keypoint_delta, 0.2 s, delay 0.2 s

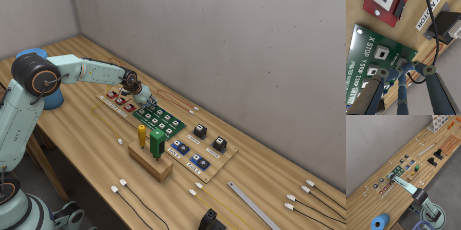R -82 768 888, 36 87 34, 57 -50 65, 5, tips 0 0 144, 13 5 146, -16 5 146. Base. Camera 1679, 3 69 73, 100 -4 0

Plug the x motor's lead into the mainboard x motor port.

R501503501501500501496505496t500511493i478490486m522491488 B500500500
